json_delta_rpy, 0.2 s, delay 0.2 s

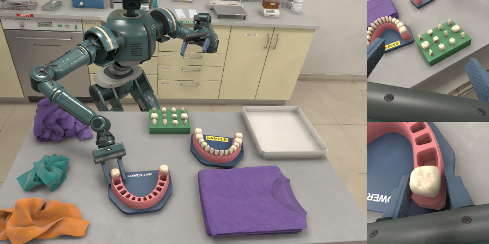R 539 -561 38, 73 -32 -61, -40 -92 1, 42. L 373 72 275, 36 -82 -44, -90 -18 -39, 110. Base. Camera 1112 -986 870, -45 64 -62, 77 63 8

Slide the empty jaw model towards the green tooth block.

{"right": {"position": {"x": -24.7, "y": 18.3, "z": 0.5}, "rotation": {"roll": 0.0, "pitch": 0.1, "yaw": 3.2}, "grip": 0.31}}
